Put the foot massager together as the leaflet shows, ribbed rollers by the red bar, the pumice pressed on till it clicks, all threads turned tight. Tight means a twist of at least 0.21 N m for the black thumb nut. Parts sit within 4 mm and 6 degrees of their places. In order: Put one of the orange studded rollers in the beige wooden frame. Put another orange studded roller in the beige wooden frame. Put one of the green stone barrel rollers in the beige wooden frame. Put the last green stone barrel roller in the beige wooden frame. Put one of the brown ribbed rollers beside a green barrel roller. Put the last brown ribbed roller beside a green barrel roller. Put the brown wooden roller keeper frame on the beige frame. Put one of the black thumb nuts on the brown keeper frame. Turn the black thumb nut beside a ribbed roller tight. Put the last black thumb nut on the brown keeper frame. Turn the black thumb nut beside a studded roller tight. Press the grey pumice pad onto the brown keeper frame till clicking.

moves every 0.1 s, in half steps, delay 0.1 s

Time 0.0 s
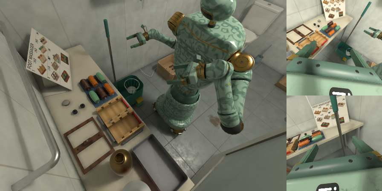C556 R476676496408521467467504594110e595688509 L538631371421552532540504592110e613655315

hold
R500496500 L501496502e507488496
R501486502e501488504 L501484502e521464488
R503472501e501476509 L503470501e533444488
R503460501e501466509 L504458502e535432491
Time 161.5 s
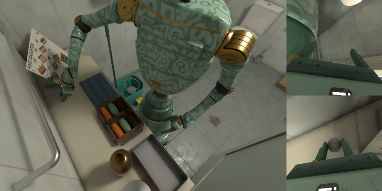C556 R376695371451584475455500589043e417612445 L547748350424565495476465410110e622652372

R588454473500484500500
R603480468502480499500
R612496467502478499500
R611500468500478500500
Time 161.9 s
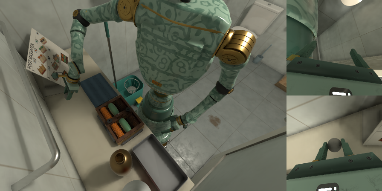C556 R390684366454584471447500585043e416608448 L547748350424565495476465410110e622652372

R609500466499478498500
R611500465499478498500
R612500467500478500500
R611500468500478500500
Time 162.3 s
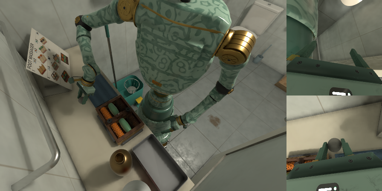C556 R416684358460584463432500574043e418615444 L547748350424565495476465410110e622652372

R611500468500478500500
R611500468500478500500
R611498468499478498500
R611498468499478498500
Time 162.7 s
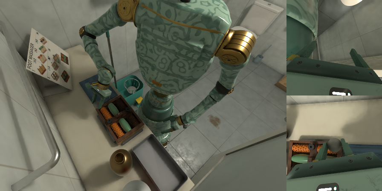C556 R440684351466584457421500562043e423626437 L547748350424565495476465410110e622652372

R612500467500478500500
R604502470500480500500
R581512478500484500500
R552520488499490498500
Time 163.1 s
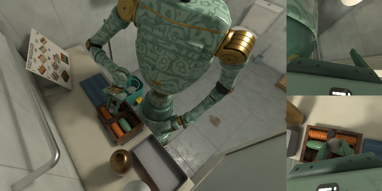C556 R463685344473584453413500549043e432638426 L547748350424565495476465410110e622652372

R524514493499494498500
R509506499
hold
hold
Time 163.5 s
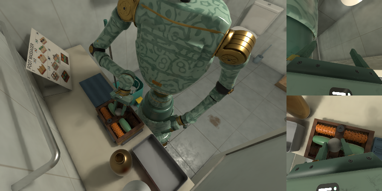C556 R470687343476584451410500544043e435641424 L547748350424565495476465410110e622652372

hold
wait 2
R498510501
R496522501
R496524501
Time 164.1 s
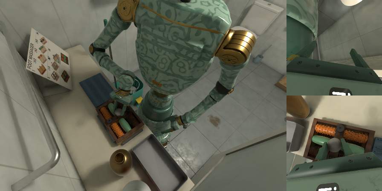C556 R470689343476584451410500544043e435641424 L547748350424565495476465410110e622652372

R498520501
R501518502
R500516500
R500514500
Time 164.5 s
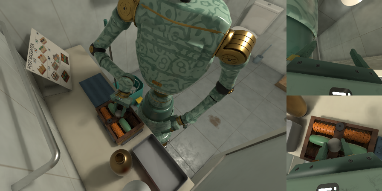C556 R469693343476584451410501544043e435641424 L547748350424565495476464410110e622652372

R500518500
hold
R498518501
hold
hold
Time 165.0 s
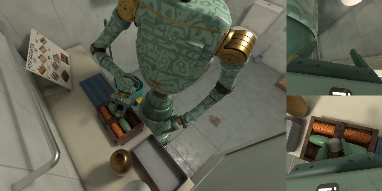C556 R470693343476583450410501544043e436641424 L547748350424565495476464410110e622652372

R498506501
R498496501
R498494501
hold
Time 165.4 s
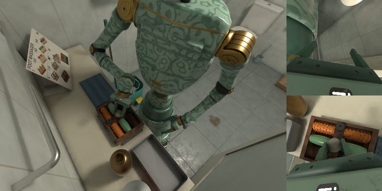C556 R470693343477584451410501544043e435641424 L547748350424565495476465410110e622652372

hold
R498494501499500503519
hold
hold
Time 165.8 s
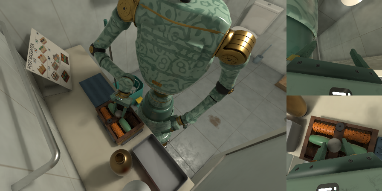C556 R469693343476584451410500544062e435641424 L547748350424565495476465410110e622652372

hold
R502486503
R507462510
R503440505500502500500
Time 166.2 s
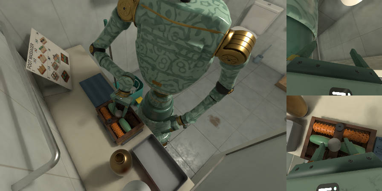C556 R470690343476584451410500544062e435641424 L547748350424565495476465410110e622652372

R492426488
R485430474
R483448470
R486468476
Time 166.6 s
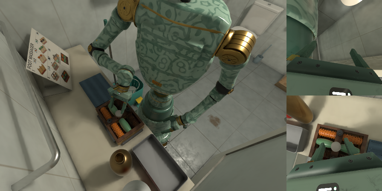C556 R468676341476584451411500545062e434640422 L547748350424565495476465410110e622652372

hold
R499496498
hold
hold
R500500500
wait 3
R500500500
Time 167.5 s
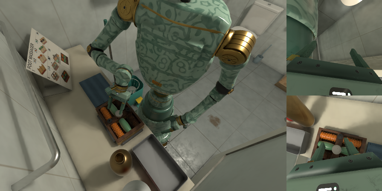C556 R467674338476584451411500545062e433639419 L547748350424565495476465410110e622652372

R500502500
hold
hold
hold
hold
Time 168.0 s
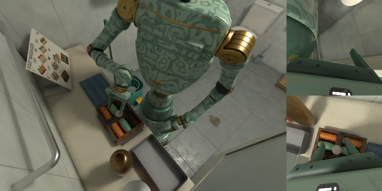C556 R467674338476584451411500545062e433639419 L547748350424565495476465410110e622652372

hold
hold
hold
hold
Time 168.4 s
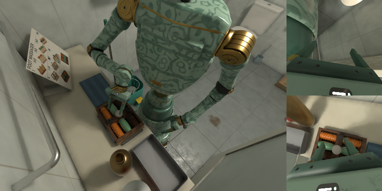C556 R467674338476584451411500545062e433639419 L547748350424565495476465410110e622652372

hold
hold
hold
hold
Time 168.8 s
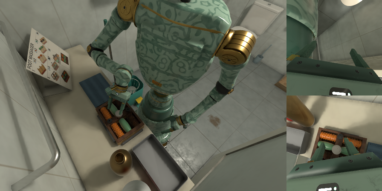C556 R467674338476584451411500545062e433639419 L547748350424565495476465410110e622652372

done
